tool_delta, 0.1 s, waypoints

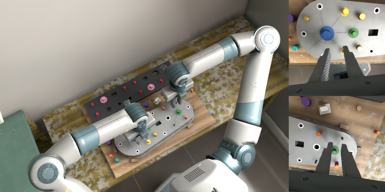R 53 1191 552, -1 100 0, 86 1 52, 22. L -101 1194 392, 0 100 0, 81 0 59, 32. Base. Camera 1292, -7 89 44, 100 8 0

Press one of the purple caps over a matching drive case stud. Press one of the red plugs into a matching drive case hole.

R567510498499500491500 L543449495500500466500 B500500500
